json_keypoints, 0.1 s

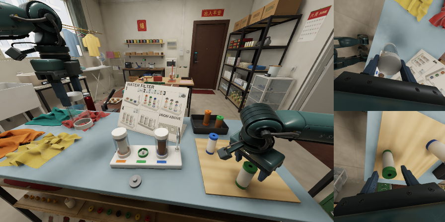R 331 -296 106, 11 -33 -94, 95 32 0, 63. L 494 269 298, 0 0 -100, 100 -4 0, 55. Base. Head -5 28. Camera 120 -8 432, 88 -8 -46, -9 -100 0
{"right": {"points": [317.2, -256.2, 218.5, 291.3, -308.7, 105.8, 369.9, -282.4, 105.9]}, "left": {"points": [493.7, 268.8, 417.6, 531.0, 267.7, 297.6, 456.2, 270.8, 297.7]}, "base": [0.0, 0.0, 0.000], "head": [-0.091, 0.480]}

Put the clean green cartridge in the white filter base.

{"right": {"points": [318.6, -261.5, 207.5, 292.8, -313.9, 94.8, 371.4, -287.5, 95.0]}, "left": {"points": [493.7, 268.8, 418.2, 526.0, 267.9, 298.2, 461.2, 270.6, 298.2]}, "base": [-0.1, 0.0, 0.000]}
